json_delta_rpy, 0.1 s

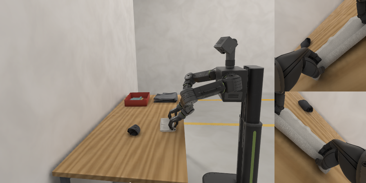R 487 -119 16, 13 1 -99, 99 9 13, 5, tips 14 33 102, 17 50 104, 3 52 105, -11 49 102, -23 50 92. L 472 68 16, 14 1 -99, -99 -8 -14, 4, tips 14 -35 102, 18 -51 105, 3 -51 104, -11 -48 102, -23 -50 92. Base. Camera 395 1598 676, 22 -95 -22, -98 -21 -6

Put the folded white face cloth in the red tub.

{"right": {"position": {"x": 0.3, "y": 0.4, "z": 0.1}, "grip": 0.00, "thumb": {"thumb_x": -0.1, "thumb_y": 1.1, "thumb_z": -1.0}, "index": {"index_x": 0.3, "index_y": -1.6, "index_z": -0.3}, "ring": {"ring_x": 0.0, "ring_y": -0.9, "ring_z": 0.0}}, "left": {"grip": 0.00, "middle": {"middle_x": 0.0, "middle_y": 1.1, "middle_z": -0.3}, "little": {"little_x": 0.0, "little_y": 1.0, "little_z": 0.0}}}
